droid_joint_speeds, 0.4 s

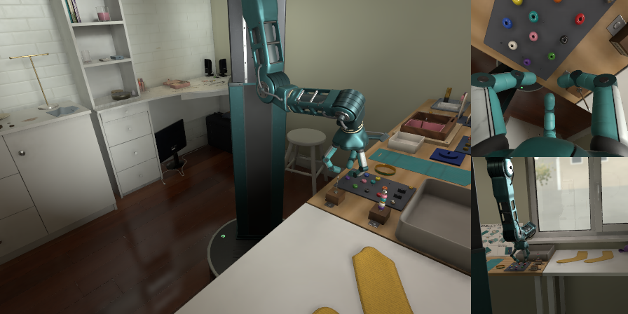R joints -42 6 90 40 -103 84, 269 263 57, 0 0 -100, 82 -57 1, 36, tips 0 -32 139, 20 11 137, -20 12 137. Torso joints 777. Base. Camera 1019 -11 501, -89 -7 -45, -6 100 -5

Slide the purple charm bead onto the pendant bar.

[-0.18, -0.01, -0.09, 0.00, 0.11, -0.04, 0.85, 0.000, 0.013, 0.002, 0.002, 0.000, 0.001, 0.010, -0.004, 0.000, 0.000, 0.000, 0.000, 0.000]
